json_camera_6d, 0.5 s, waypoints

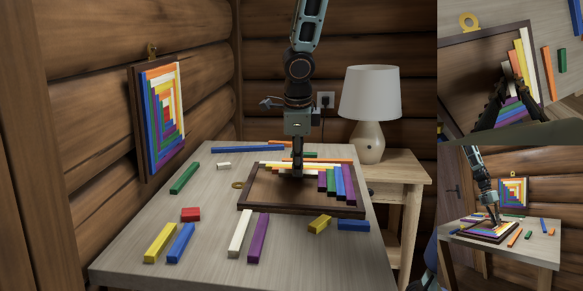R 204 53 978, 11 83 54, 22 -55 80, 19. Base. Camera 403, -5 -95 -30
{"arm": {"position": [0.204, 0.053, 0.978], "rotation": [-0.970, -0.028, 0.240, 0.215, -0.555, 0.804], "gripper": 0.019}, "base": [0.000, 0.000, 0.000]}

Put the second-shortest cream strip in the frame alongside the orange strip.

{"arm": {"position": [0.203, 0.054, 0.977], "rotation": [-0.970, -0.028, 0.240, 0.215, -0.555, 0.804], "gripper": 0.034}, "base": [0.000, 0.000, 0.000]}
